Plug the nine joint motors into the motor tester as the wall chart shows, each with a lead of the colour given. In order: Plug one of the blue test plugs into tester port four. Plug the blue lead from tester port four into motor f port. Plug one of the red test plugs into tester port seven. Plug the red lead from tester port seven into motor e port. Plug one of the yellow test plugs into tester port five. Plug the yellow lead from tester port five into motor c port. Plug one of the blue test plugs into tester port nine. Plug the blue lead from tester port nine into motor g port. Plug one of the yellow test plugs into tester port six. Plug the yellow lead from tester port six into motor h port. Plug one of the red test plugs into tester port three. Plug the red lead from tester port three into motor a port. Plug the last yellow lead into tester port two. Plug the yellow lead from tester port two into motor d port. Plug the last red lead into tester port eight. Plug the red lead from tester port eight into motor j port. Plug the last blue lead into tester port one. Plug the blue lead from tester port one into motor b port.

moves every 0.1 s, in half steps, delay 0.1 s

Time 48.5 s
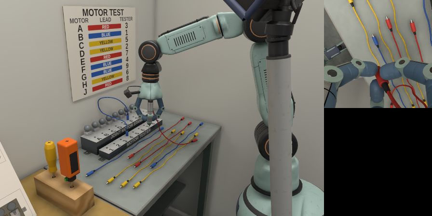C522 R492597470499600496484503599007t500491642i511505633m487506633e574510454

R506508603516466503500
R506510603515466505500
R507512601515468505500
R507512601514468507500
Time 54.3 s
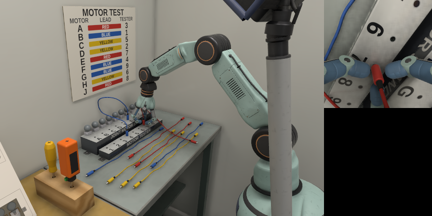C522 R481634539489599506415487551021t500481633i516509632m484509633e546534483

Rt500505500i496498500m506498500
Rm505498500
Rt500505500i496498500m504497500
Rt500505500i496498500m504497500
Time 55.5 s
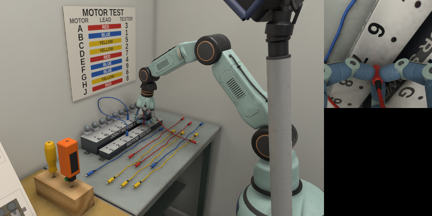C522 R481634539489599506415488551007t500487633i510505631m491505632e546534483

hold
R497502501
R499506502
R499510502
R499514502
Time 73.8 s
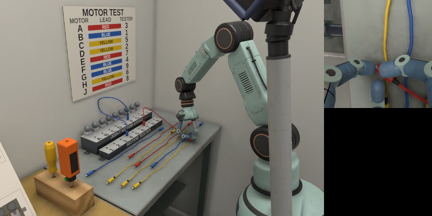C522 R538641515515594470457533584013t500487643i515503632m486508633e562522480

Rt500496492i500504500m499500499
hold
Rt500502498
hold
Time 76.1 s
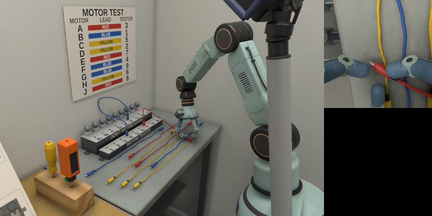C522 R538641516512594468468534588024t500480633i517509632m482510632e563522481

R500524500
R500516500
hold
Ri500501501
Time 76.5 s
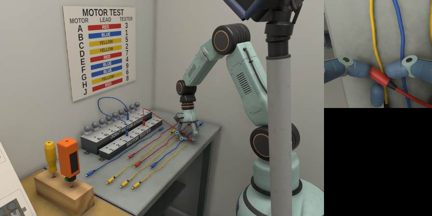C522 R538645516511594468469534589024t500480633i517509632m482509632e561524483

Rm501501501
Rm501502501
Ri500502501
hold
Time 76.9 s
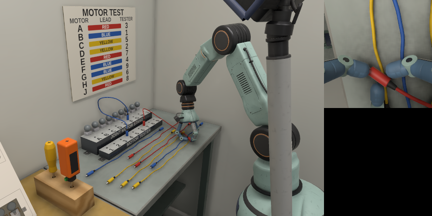C522 R538645516511594468469534589023t500480633i517509632m483509632e561524483

Ri500502501m500502501
hold
Ri500502502
Rt500505500i496499501m504498501
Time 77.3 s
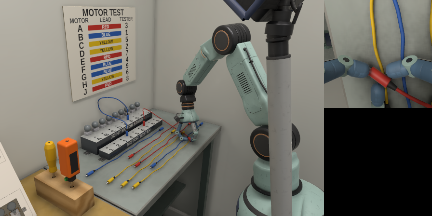C522 R538645516511594468469534589023t500480633i517509632m483510632e561524483

Ri496498501
Rt500505500i495498500m504498500
Rt500504500i495498500m505498500
Rt500499500i495498500m504498500
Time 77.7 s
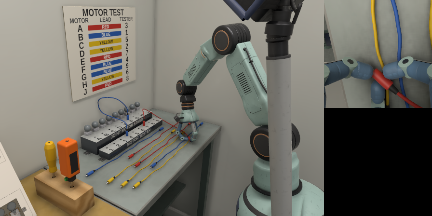C522 R538645516511594468469534589013t500485633i513507633m487507633e561524483

Rt500502498i496498498m504498498
Rt500505497i494497496m506497496
Rt500506497i493497495m506497495
Ri493497495m507497495
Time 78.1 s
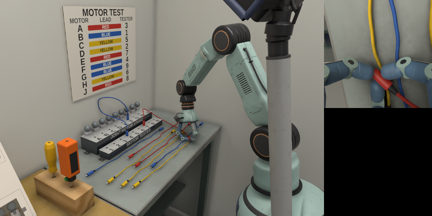C522 R538645516511594468469534589011t500486632i512506632m488506632e561524483

Rt500505497i492497495m507496495
Rt500505498m508496495
Ri491496495
R502496501t500506497i491496494m509496494
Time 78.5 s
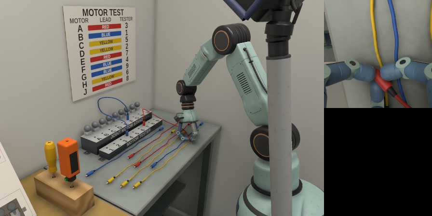C522 R538645516511594468469534589009t500488631i512505631m489506632e561524483

R502486501i490496494m510495493
R500472500t500507496i489495493m511495493
R500456500m512494492
R500458500t500507495i488495492
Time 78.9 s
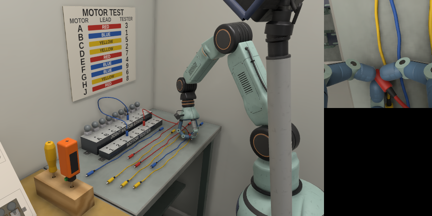C522 R538641516512594468469534589008t500488632i511505631m489505632e562523482

R500478500t500508495i487494492m513494491
hold
Rt500509494i486494491m514493490
Rt500509493i486494489m515493489
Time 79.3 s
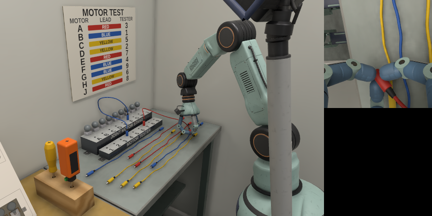C522 R538636516512594468469534589007t500489632i511505631m489505632e564521479

hold
Rt500510492i485493488m516493488
hold
Rt500511491i484492487m517492487
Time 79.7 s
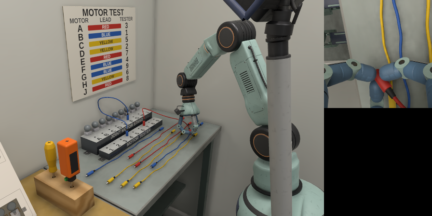C522 R538636516512594468469534589007t500489632i511504631m489505631e564521479

hold
Rt500512490i482492486m518492486
hold
Ri481492485m519491485
hold
Rt500504502
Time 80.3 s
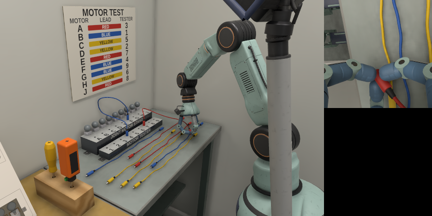C522 R538636516512594468469534589007t500489632i511504631m489504631e564521479

Rt500507505i488494491m513494491
Rt500507505m513495491
Rt500508502i487495491
hold
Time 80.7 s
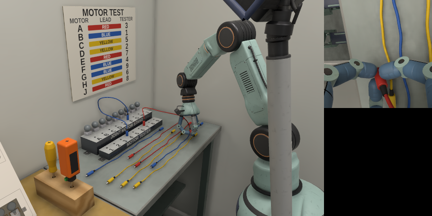C522 R538636516512594468469534589007t500490639i512504632m489504633e564521479

Rt500507500
Rt500507499i488495491m512495491
hold
hold
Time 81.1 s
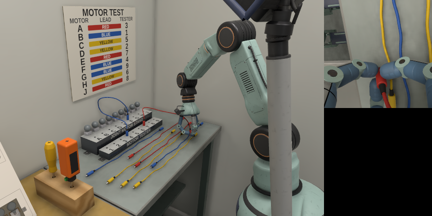C522 R538636516512594468469534589006t500492642i512505633m488505634e564521479

hold
hold
hold
hold
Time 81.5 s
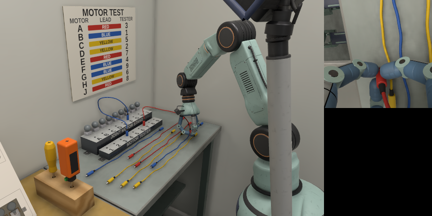C522 R538636516512594468469534589006t500492642i512505633m488505634e564521479

hold
hold
hold
R484486501504496502500
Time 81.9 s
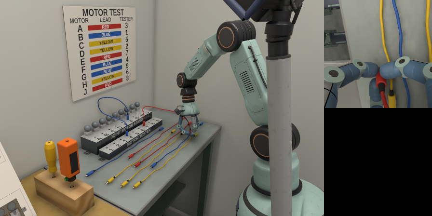C522 R538636516512594468469534589006t500492642i512504633m488505633e564521479

R465470503505490503500
R444452506509484504500
R429440510513480506500
R420434510512478508500
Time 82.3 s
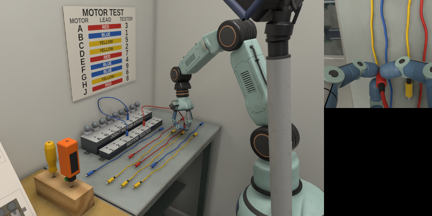C522 R529628517512596474460529587006t500492642i512504633m488505633e564520476

R417436511512476508500
R412442513514476509500
R405450512513476511500
R402458511511476510500
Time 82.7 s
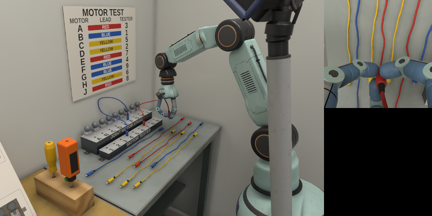C522 R510615520510598486444517581006t500492642i512504633m488505634e561519473

R401464513511476510500
R401466513512478512500
R401466513509478513500
R399468512509476513500
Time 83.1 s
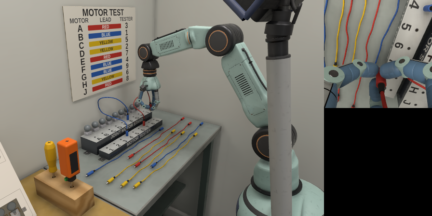C522 R488607523504600495429507570006t500492642i512504633m488505634e554524474

R399478512509476513500
R400496514509476513500
R411516515509480513500
R434534513506486510500
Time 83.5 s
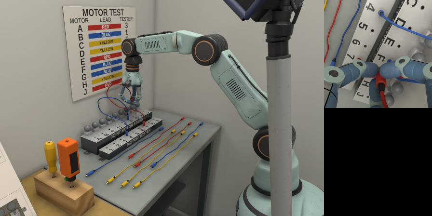C522 R463604526495600502417494555006t500492642i512504633m488505634e540536478

R463544509504492506500
R481550507
R489552504
R494548504499500502500
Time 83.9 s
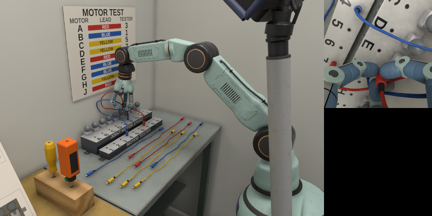C522 R457615527492600503415492552006t500492642i512504633m488505634e536541480

R496540503
R499522502
hold
hold
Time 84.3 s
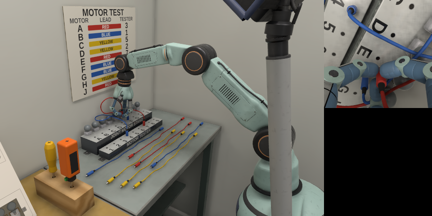C522 R457620527492600503415491552006t500492642i513504633m488505634e535542481

hold
hold
R502514501
R502528501
R502528501497500501500
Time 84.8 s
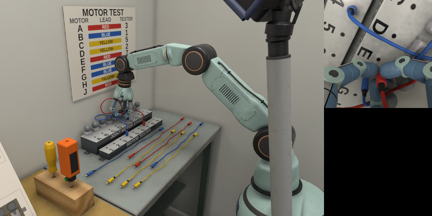C522 R457622528491600503415491552006t500492642i513504633m489505634e535543481

R502522501
R502516501
hold
hold
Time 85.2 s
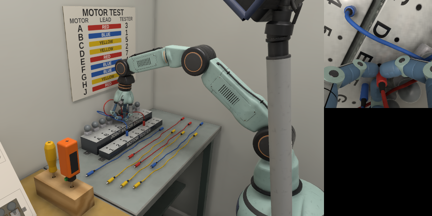C522 R457625528491600502415491552006t500493642i513504633m489506633e535543481

R502504501
hold
R502508501
R502510501
R502512501
R502512501
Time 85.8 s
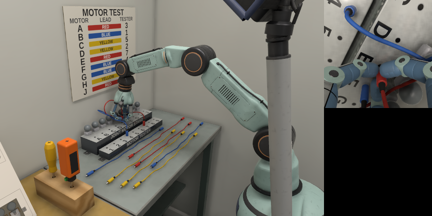C522 R457626528491600502415491552006t500493642i513504633m489506633e534543481

R502512501
R502514501
R502516501
R502516501498500499500
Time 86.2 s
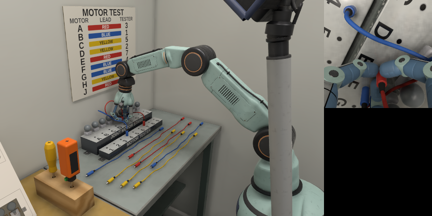C522 R457627528491600502415491552006t500492642i513503633m489506633e534544481

R500518500
R500520500
hold
hold
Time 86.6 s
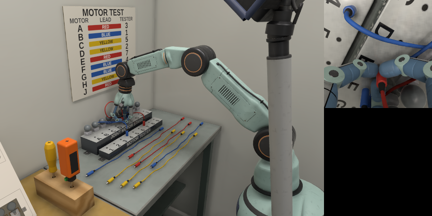C522 R457628528491600503415491551006t500493641i514503633m490506632e534544481

R496512503500500500500t500499492i497502500m500500501
R494506504502500501500t500485492i502506500m494503501
R491500505504502502500t500484491i503506500
R493492505504502502500t500491494i502507499m494503500
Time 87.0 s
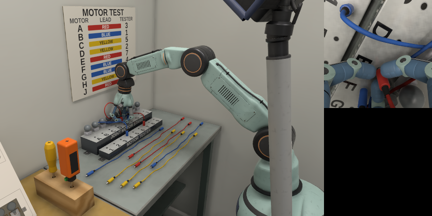C522 R456628528491599504415490551014t500484634i514506633m487508633e534544481

Rt500501499i502506500m495502500
R496496503i501506501m496502501
Rt500503502
hold
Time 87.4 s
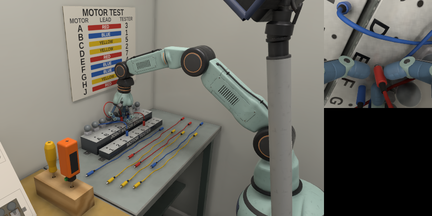C522 R456627529490599505415489551019t500481632i515508631m485509632e534544481

hold
R495498502i502505502
R492498503
hold
R492500503i502505502m498502502
hold
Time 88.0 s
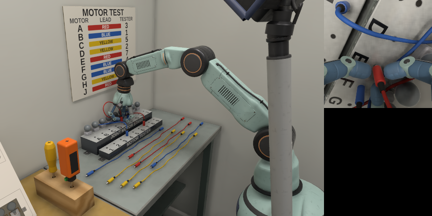C522 R456627529490599505415489551019t500482633i515508632m484509632e534544481

Ri502506503
Rt500505500i497502502m504499501
Ri496499501m505498500
Rt500505500i495498500m506497499
Rt500502500i494499500m506497499
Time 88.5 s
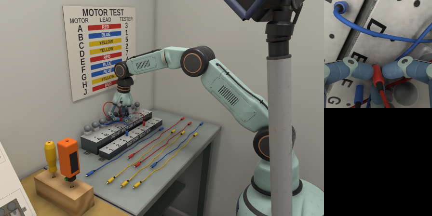C522 R455627529489599505415488551014t500486633i513506633m486508634e534544481

Rt500499500i494499500m505497500
Rt500503498i495499497m504497497
R499502502t500511493i486494489m513493489
Rt500517488i479491481m520489481
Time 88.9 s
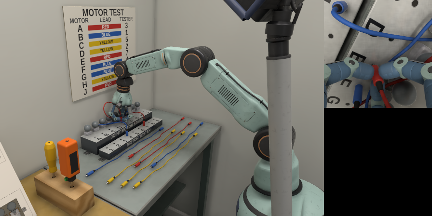C522 R455627529490599505415488551008t500486633i510503633m489505633e533544481

Rt500519486i478490479m521488479
R496500503502500501500m521488480
hold
R496504503
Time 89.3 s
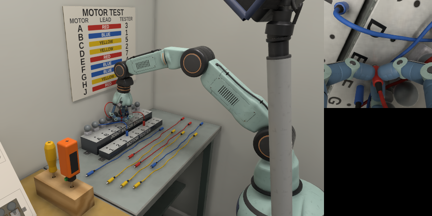C522 R455627529490599505415489551007t500487633i510503632m490505632e534544481

R497508501
R497512501
R496516503
R498518504
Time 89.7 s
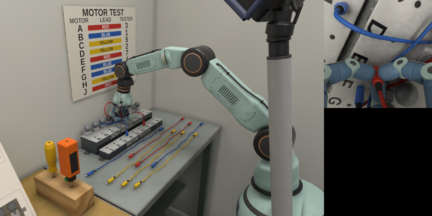C522 R455627528489599506415488551007t500487633i510503632m490506632e534544481

R499520502
R497524501
R496524503
R496518503
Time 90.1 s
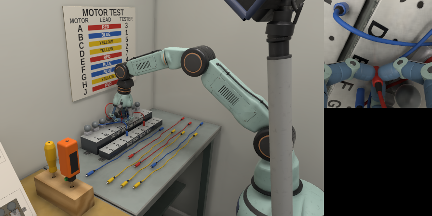C522 R456629528489599506415488551007t500487632i510503632m490506632e534544481

hold
hold
R496512503t500516488i480491483m519489483
R496508503t500507494i490497492m509495492
R496502503t500497499i503504499m497502499
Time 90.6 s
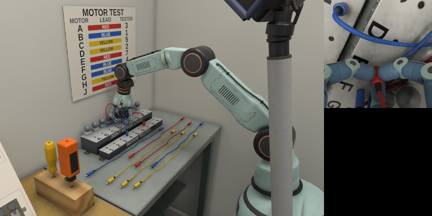C522 R455629528489599506415488551007t500487632i510503632m490506632e534544481

R496494503t500493501i507507501m492504501
R499480502502500501500t500492501i508508502m491505502
R500468500502502501500i508509503m492505502
R504460495500504500500t500499500i507508502
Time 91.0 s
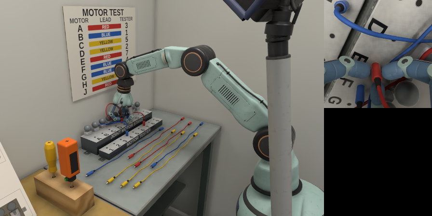C522 R456626529489599507415487551021t500480633i515507632m483509632e534543481

R511456492498508499500i504504501m500501500
R522446486497518496500i500499500
R534444479495526493500i498497500m502499500
R550456470493532492500
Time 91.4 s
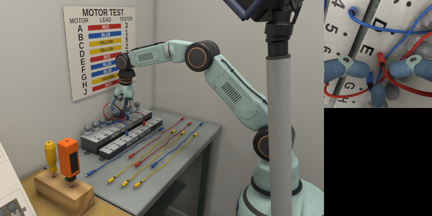C522 R459616526491599506420489559026t500480633i519512633m482511633e537539478

R560470462493534492500
R562484454493536492500
R555496449491534491500
R545504439491534491500
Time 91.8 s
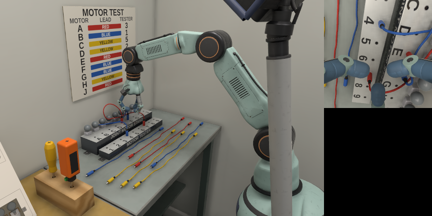C522 R473610516499600502440498580024t500480633i518510633m483510633e547527472

R532508429490536493500
R518510420489536495500
R510512418489534495500
R508514418491534496500
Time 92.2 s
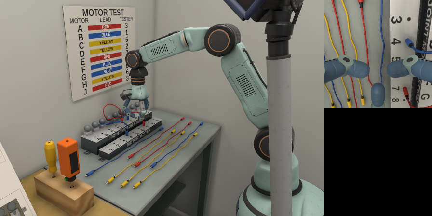C522 R478612499502600495464506593024t500480633i518510633m483510633e551522466

R508514418490534497500
R508512418487534498500
R508514418487536498500
R508514418489536499500
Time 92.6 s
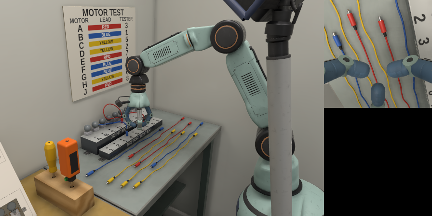C522 R480615483502599488487513598024t500480633i518510633m483510633e554520463

R510514418489534499500
R510512418489534499500
R509514416488534501500
R509514416488534503500
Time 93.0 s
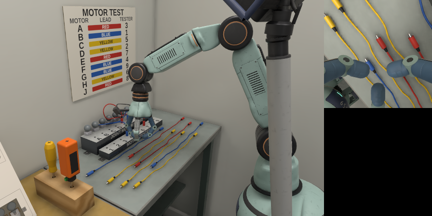C522 R482618464498598481513520597024t500480633i518510633m483510633e558517458

R510514418489534504500
R510518423489534504500
R510528427489536504500
R508542442489534504500
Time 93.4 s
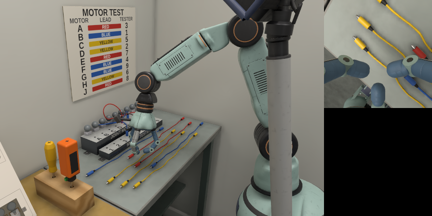C522 R484622446489596475537527589024t500480633i518510633m483510633e563514455

R506550454491530505500
R504544469494522504500
R502532481496514503500
R502516492497508501500
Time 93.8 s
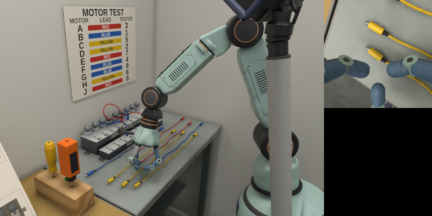C522 R485632437482594473553533578024t500480633i518510633m483510633e562514453

hold
hold
hold
R495514493499498502500
R491530487501496503500
